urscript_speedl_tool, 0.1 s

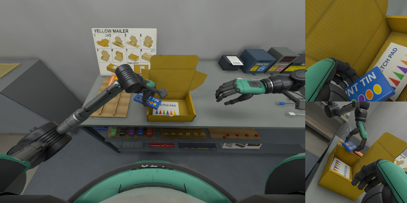R 325 374 280, -42 91 6, -89 -42 15, 37, tips 15 21 125, 21 73 126, 4 73 125, -12 73 121, -27 75 109. L -19 393 305, -4 100 -3, -43 -5 -90, 53, tips 15 -11 124, 21 -78 125, 4 -79 125, -13 -79 121, -27 -74 109. Base. Head 0 50. Camera 1360, 0 80 59, 100 0 0

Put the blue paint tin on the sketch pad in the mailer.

speedl(in_tool([0.000, 0.000, 0.000, 0.00, 0.00, 0.00]), a=5) # right
rq_move(158) # right
set_thumb([0.000, 0.000, 0.000]) # right
set_index([0.000, 0.000, 0.000]) # right
set_middle([0.000, 0.000, 0.000]) # right
set_ring([0.000, 0.000, 0.000]) # right
set_little([0.000, 0.000, 0.000]) # right
speedl(in_tool([0.269, -0.093, -0.002, 0.05, 0.12, -1.07]), a=5) # left
rq_move(154) # left
set_thumb([0.000, 0.000, 0.000]) # left
set_index([0.000, 0.000, 0.000]) # left
set_middle([0.000, 0.000, 0.000]) # left
set_ring([0.000, 0.000, 0.000]) # left
set_little([0.000, 0.000, 0.000]) # left
set_base([0.000, 0.000, 0.00])
set_head([0.00, 0.00])
